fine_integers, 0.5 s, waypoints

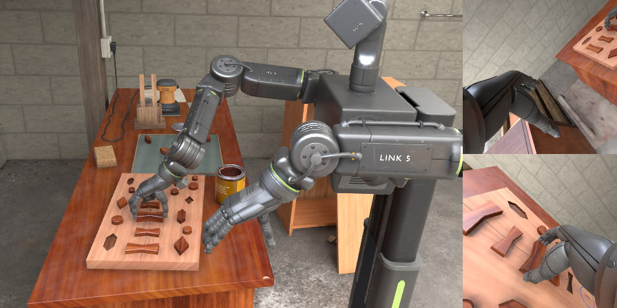R 565 46 50, 0 0 -100, 100 1 0, 64, tips 13 1 105, 20 78 106, 5 78 105, -9 35 47, -18 35 43. L 353 447 272, 0 0 -100, -100 0 0, 81, tips 13 10 103, 18 -89 104, 3 -90 105, -11 -90 102, -24 -88 86. Base. Camera 393 1040 720, -3 -90 -44, -100 1 4
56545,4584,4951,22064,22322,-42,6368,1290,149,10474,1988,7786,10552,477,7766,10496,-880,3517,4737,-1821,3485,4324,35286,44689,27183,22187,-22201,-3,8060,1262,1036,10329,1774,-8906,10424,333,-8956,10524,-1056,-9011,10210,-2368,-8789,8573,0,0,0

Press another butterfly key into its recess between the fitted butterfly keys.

56715,4209,4396,21933,22451,-50,4882,1261,1338,10546,1967,7329,10650,448,7146,10480,-850,3492,4758,-1766,3406,4380,35289,44648,27194,22185,-22200,0,8060,1262,1036,10329,1774,-8906,10424,333,-8956,10524,-1056,-9011,10210,-2368,-8789,8573,-1,-7,-1
